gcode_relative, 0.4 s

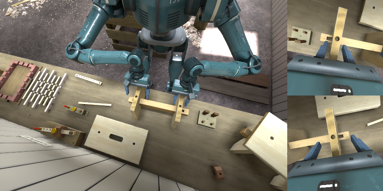R 421 -55 188, 44 0 -90, -1 -100 0, 97. L 423 168 183, 42 -3 -91, -6 -100 1, 46. Base. Camera 637 88 826, -31 -16 -94, -22 97 -9

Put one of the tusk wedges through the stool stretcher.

T1 G91 G1 X30.2 Y-17.7 Z46.3 A0.0 B0.0 C14.1 S96.6
T2 G91 G1 X-0.1 Y10.6 Z55.9 A0.2 B0.4 C-5.5 S45.6
